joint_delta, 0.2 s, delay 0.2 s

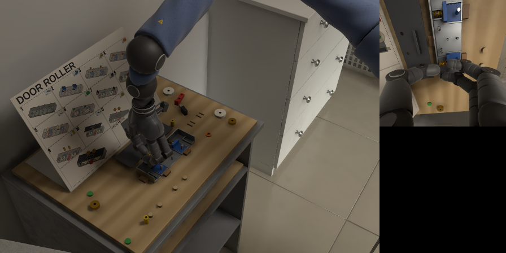R joints -3 111 -17 112 -63 12 14, 508 -713 58, 0 1 -100, -13 99 1, 7, tips 0 -17 159, 15 17 161, -15 8 159. Torso joints 625. Base. Camera 956 55 1023, -44 -57 -69, -79 61 0

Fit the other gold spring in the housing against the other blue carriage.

R491496504500501488502493t500503498i500496498m500500500 B500500500
